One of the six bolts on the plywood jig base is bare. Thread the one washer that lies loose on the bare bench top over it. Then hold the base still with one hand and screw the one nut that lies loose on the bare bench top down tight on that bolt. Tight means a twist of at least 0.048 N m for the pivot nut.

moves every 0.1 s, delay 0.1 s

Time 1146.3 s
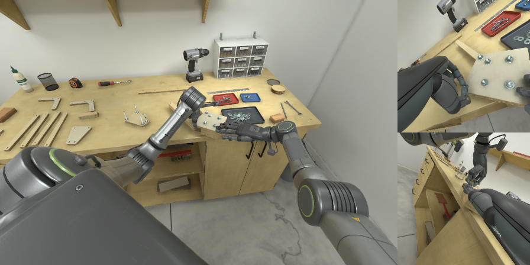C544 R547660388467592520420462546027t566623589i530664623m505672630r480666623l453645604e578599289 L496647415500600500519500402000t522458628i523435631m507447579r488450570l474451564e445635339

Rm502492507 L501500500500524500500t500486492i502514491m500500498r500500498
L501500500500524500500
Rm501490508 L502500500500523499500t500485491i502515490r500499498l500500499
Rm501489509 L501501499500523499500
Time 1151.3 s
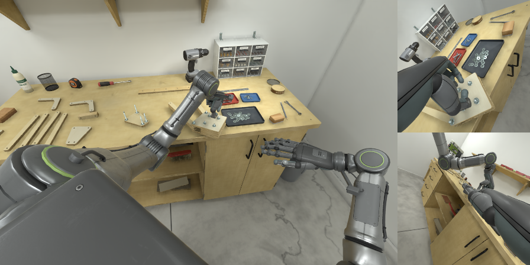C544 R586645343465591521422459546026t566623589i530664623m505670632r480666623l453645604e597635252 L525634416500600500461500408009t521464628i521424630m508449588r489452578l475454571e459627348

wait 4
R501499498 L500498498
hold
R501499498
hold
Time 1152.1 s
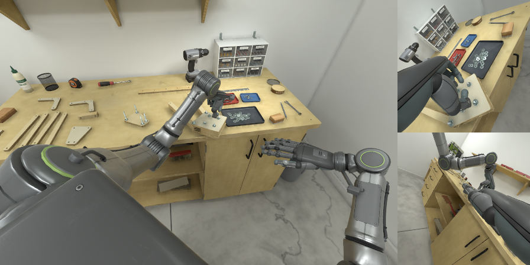C544 R586644343465591521421459546026t566623589i530664623m505670632r480666623l453645604e597635252 L526634416500600500461500408009t521464628i521424630m508449588r489452578l475454571e460627348

hold
Li500499500
Lt500508508i499488505m499497507r499500502
Lt500532518i498463508m498481531r499496521l501501508
Lt497560511i501447504m497440546r496467549l498489538
Lt496564493i501444492m498410530r496418548l492445552
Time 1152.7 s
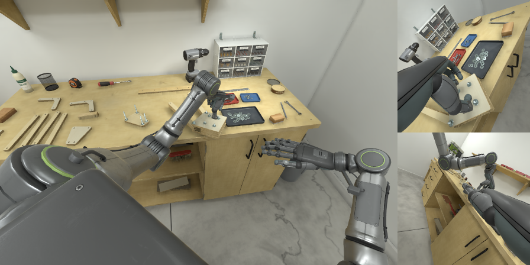C544 R586644343465591521421459546026t566623589i530664623m505670632r480666623l453645604e597635252 L526634416500600500461500408048t521484643i519398638m506439610r488451592l475455577e460627348

Lt497546481i504466491m499425507r494406522l487403521
Lt499522483i505477490r501435497l490412488
Lm501482493l496452473
Lt500502497r503486492l501487487
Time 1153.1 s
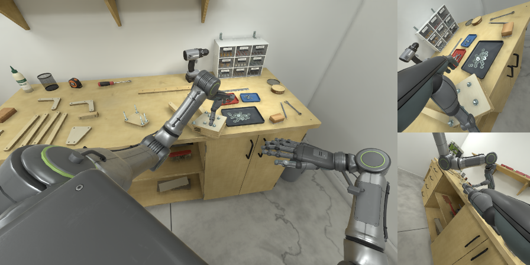C544 R586644343465591521421459546026t566623589i530664623m505670632r480666623l453645604e597635252 L526634416500600500461500408114t517543626i525347626m505351629r484354627l462354603e460627348

L500500498t501498500i500501501m500498501r501496500l503503504
L500505498t501494504i500506506m500506506r500503505l503507508
L499511498t500492509i500509509m500510509r500510509
L499518499t500490509i500511509m500510509r500505505l501504504
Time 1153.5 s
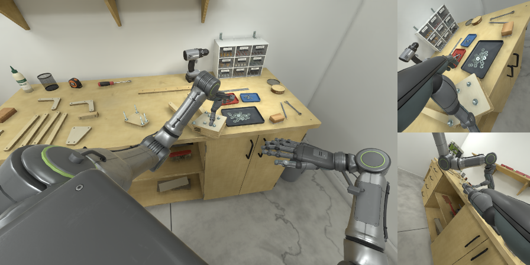C544 R586644343465591521421459546026t566623589i530664623m505670632r480666623l453645604e597635252 L526635416500600500461500408114t518539628i525350630m505351631r485352629l465358607e459628348

L499523499t500495505i500506504m500505504r500505504l501503503
L499525499t500497502i500505504m500504503
L500524499
L500520499501500500500t500499501l500501501
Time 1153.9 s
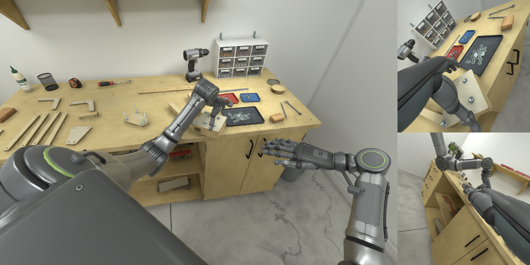C544 R586644343465591521421459546026t566623589i530664623m505670632r480666623l453645604e597635252 L526643416500600499461499408114t518532636i525359637m505359638r485358634l466361610e459631344

L500516498t500499500
L500513498t500498501
L500510498t500502499i500501500
L500508499t500499500i500500499
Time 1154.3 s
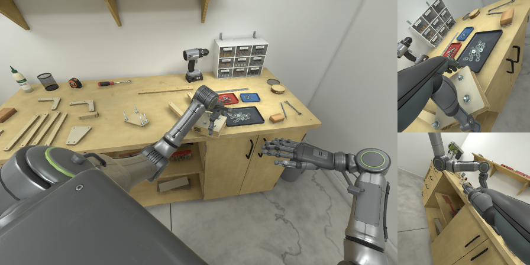C544 R586644343465591521421459546026t566623589i530664623m505670632r480666623l453645604e597635252 L526650416500600500461500408114t518530637i525360638m505360639r485358634l466362611e458634341

L500505499i500499500
Li500499500
hold
hold
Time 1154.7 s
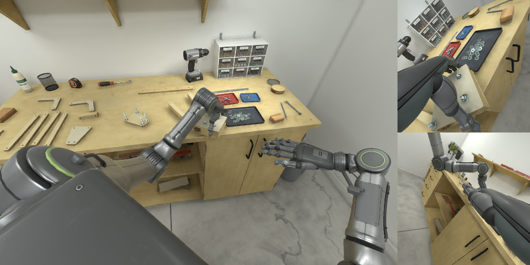C544 R586644343465591521421459546026t566623589i530664623m505670632r480666623l453645604e597635252 L526652416500600500461500408114t518529637i525360638m505360639r485359634l466362611e458635340

Lt500498502i500503502m500502502r500502502l500503502
Lt500495504i500505504m500505504r500505504l500506505
Li500505504m500505504r500505504
Li500506504m500506504r500506504l500504503
Lt500499500i500507504m500506503r500506504l500505503
Lt500498501i500507504m500506503r500506503l500505503
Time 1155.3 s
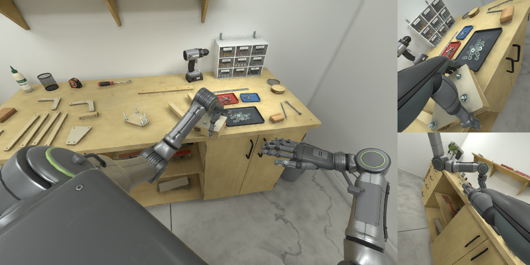C544 R586644343465591521421459546026t566623589i530664623m505670632r480666623l453645604e597635252 L526652416500600500461500408114t518524641i525365643m505365644r486364639l466368616e458635340

Lt500498501m500505503r500506503l500505504
Lt500497502i500501500m500504503r500505503l500505504
Lt500496502m500505502r500504503
Lt500495503m500505501r500505502l501505503
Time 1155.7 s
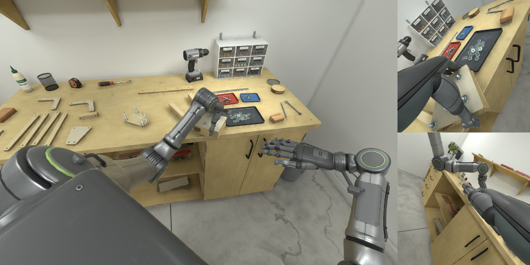C544 R586644343465591521421459546026t566623589i530664623m505670632r480666623l453645604e597635252 L526651416500600500461500408114t518521642i525369645m505372648r486372643l466374621e458635340

Lt500495503m500505501r500506501l500501501
Lt500499500i500501500m500499500r500503500
Lt501491502i500504501m500501500r500501500
L500500498500500500500t501485503i500507502m500502500r500502501l500501501
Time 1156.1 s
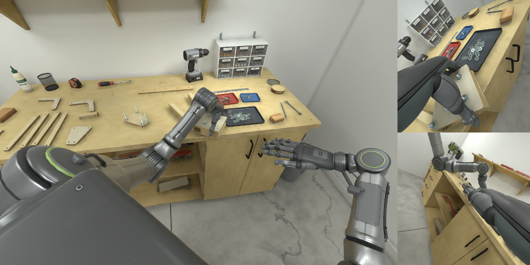C544 R586644343465591521421459546026t566623589i530664623m505670632r480666623l453645604e597635252 L526651416500600500461500408114t518520644i525370645m505375649r486375644l466377622e458635340

Lt500483504i500508503m500504501r500503501
Lt498487503m500505501r500502501
Lt497490502i500509503m500507501r500504501
hold
Lm500506501
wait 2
L497500502500498500500
L494500506500497500500t496489502
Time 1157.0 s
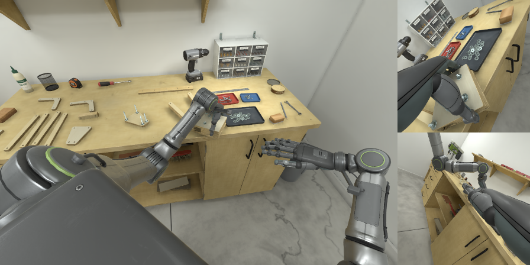C544 R586644343465591521421459546026t566623589i530664623m505670632r480666623l453645604e597635252 L526651416500600500461500408114t519515645i525371645m505374649r485374644l466376622e458635340

L489499512500494500500
L484499516500492500500
L481499519500491500500
L480499520500491500500t494489502
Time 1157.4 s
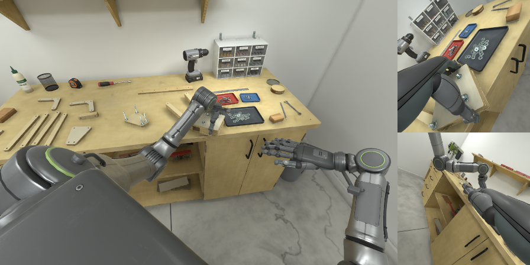C544 R586644343464591521421459546026t566623589i530664623m505670632r480666623l453645604e597635252 L523651419500600500466500406114t519515645i525371645m505374649r485374644l466376622e457634342

L480499520500491500500
L481499520500491500500
L481499520500490500500
L481499520500490500500
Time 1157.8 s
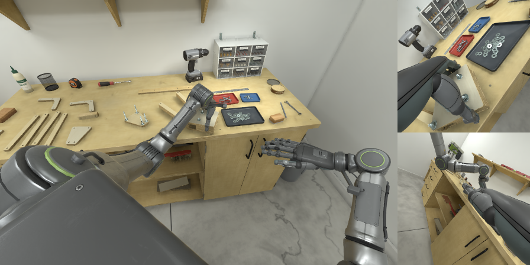C544 R586644343465591521421459546026t566623589i530664623m505670632r480666623l453645604e597635252 L517651426500600500476500403114t519515645i525371645m505374649r485374644l466376622e454631345

L480499520501490501500t494489502i500508503r501504501l501502501
L480499520501491501500
L481499519500491500500
L481499519500491500500
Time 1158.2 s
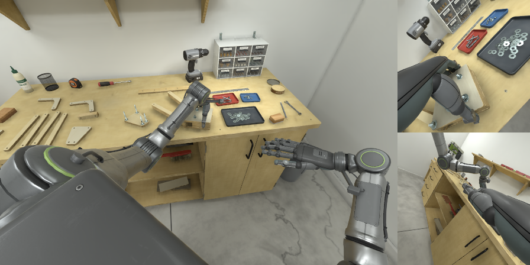C544 R586644343465591521421459546026t566623589i530664623m505670632r480666623l453645604e597635252 L510651434500600500489500401114t518516645i525370645m505374649r486374644l467376622e452627348

L480499520500491500500
L480499520501491500500t494489502m501506501l500501501
L481499520501491500500
L481499519500491500500
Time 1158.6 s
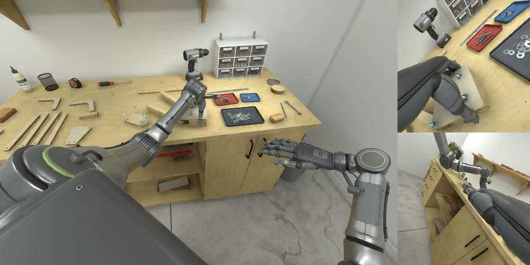C544 R586644343465591521421459546026t566623589i530664623m505670632r480666623l453645604e597635252 L505651440500600500498500400114t518516645i525370645m505374649r486374644l467376622e450625351

L482499518500491500500l499503502
L483499516500492500500
L487499513501494500500
L489499509500496500500
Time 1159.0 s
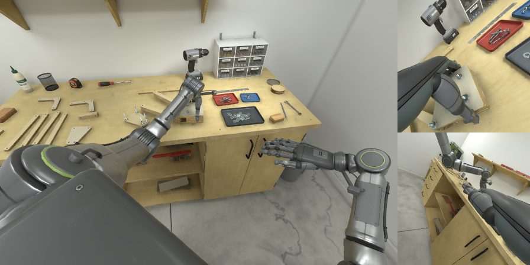C544 R586644343465591521421459546026t566623589i530664623m505670632r480666623l453645604e597635252 L499651446500600500509500400114t518516645i526370645m506375649r486374644l467377622e450621354

L493499505
L496499502500499500500
hold
hold
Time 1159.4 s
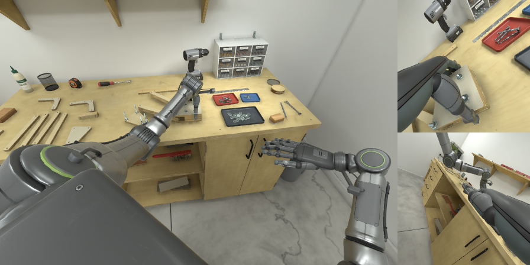C544 R586644343465591521421459546026t566623589i530664623m505670632r480666623l453645604e597635252 L496651448500600500513500401114t518516645i525370645m506375649r486374644l467377622e450620355

Lt496492501i500506502m500504500l500502501
Lt499497501i500502501m500501500r500501500l500501500
Lt500501500i500499500m500499500r500499500l500499500
Lt500501500m500499500
Li500500499m500499499r500499499l499498499
Lt499499499i500500499m500499499r500499499
Lt498502498i500497498m500497498r500497498l500497498
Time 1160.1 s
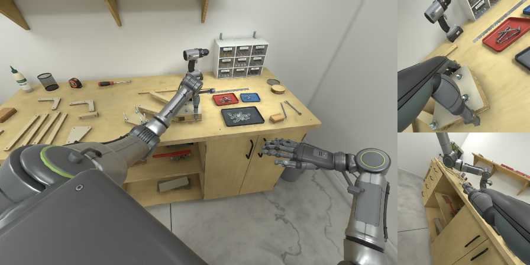C544 R586644343465591521421459546026t566623589i530664623m505670632r480666623l453645604e597635252 L496651448500600500513500401114t519519644i526369644m506373648r486373644l467376621e450620355

Lt497507495i500493495m500491495r500491495l500494496
Lt500509494i499490493m500490493r500489493l501491494
Lt501509494i499490492m499490492l500488490
Lt499505497i500494496m499492494r499492494
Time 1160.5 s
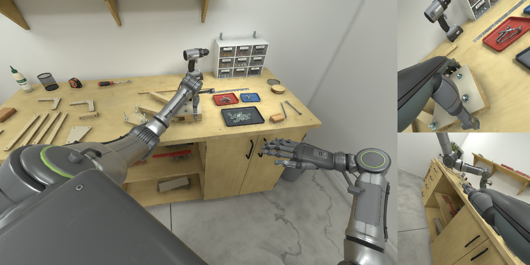C544 R586644343465591521421459546026t566623589i530664623m505670632r480666623l453645604e598635251 L496652448500600500513500401114t517525640i525362639m506365643r486365639l467370618e450620354

Lt500503499i500498499l499493494
Li500501502l499496497
Ll499496496
Li500502501
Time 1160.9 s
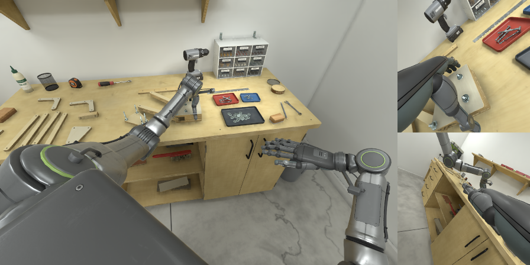C544 R586644343465591521421459546026t566623589i530664623m505670632r480666623l453645604e598635251 L496651448500600500513500401114t517531637i525357636m505358637r485357633l467363612e450620354

Li500501500
hold
hold
L500492499
L500484499
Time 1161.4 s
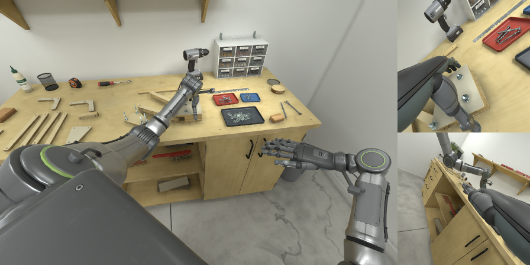C544 R586644343465591521421459546026t566623589i530664623m505670632r480666623l453645604e598635251 L496651448500600500513500401114t518531637i525358637m505358637r485357633l466361609e450620354

L500473499
L500466498
L499462497
L496460495
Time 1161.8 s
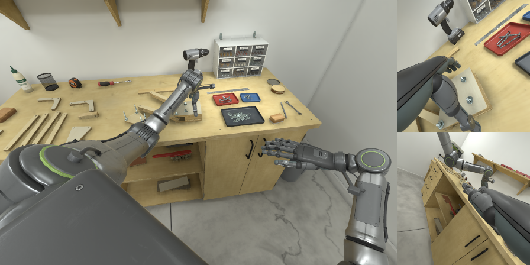C544 R586644343465591521421459546026t566623589i530664623m505670632r480666623l453645604e598635251 L497644448500600500513500401114t518531637i525358637m505358637r485357633l466361609e449617356

L490461489500502500500
L482462482500504500500
L471468473500506500500
L464474466500507500500
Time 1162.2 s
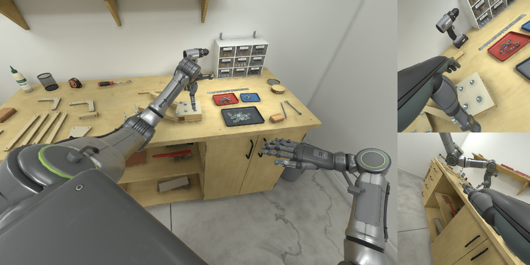C544 R586645343464591521421459546026t566623589i530664623m505670632r480666623l453645604e597635251 L492630445500600501510501401114t518531637i525358637m505358637r485357633l466361609e440612359

L460479462499508500500
L459480461499508500500
L459481461499508500500
L459482461499508500500
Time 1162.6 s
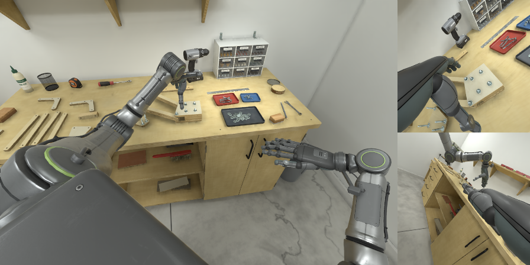C544 R586644343464591521421459546026t566623589i530664623m505670632r480666623l453645604e598635251 L481623434500600501502501400114t518531637i525358637m505358637r485357633l466361609e424609357

L461483463499508500500
L465484467499507500500
L473487473498506500500
L481490480498504500500
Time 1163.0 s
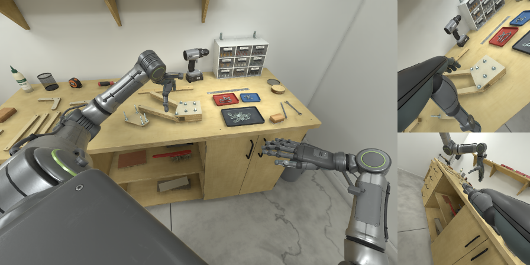C544 R587644343464591521421459546026t566623589i530664623m505670632r480666623l453645604e598635251 L468618422500600502493502400114t518531637i525358637m505358637r485357633l466361609e399598351

L489494488
hold
hold
hold
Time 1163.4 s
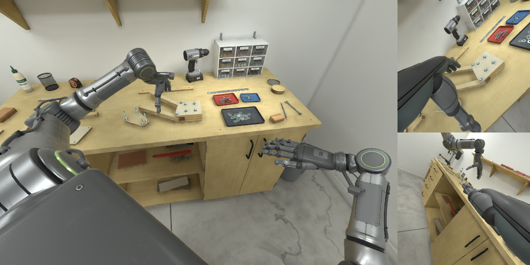C544 R587644343464591521421459546026t566623589i530664623m505670632r480666623l453645604e598635252 L463615417500600500489500401114t518531637i525358637m505358637r485357633l466361609e390590348

hold
hold
hold
hold
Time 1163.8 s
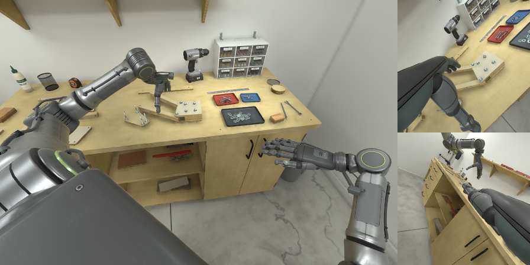C544 R587644343465591521421459546026t566623589i530664623m505670632r480666623l453645604e598635251 L462615417500600500489500401114t518531637i525358637m505358637r485357633l466361609e390589348

hold
hold
hold
hold
